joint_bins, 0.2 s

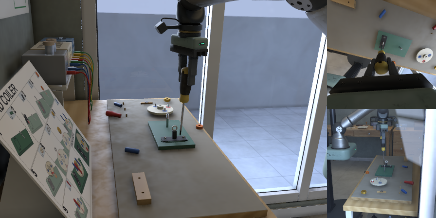R joints -17 55 -87 99 55 82 81, 452 -289 217, -1 0 -100, 35 -94 0, 32. Torso joints 463. Base. Camera 702 558 429, -20 -92 -32, -98 20 3

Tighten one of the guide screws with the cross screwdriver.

129 114 141 129 116 116 51 52 128 128 128 128
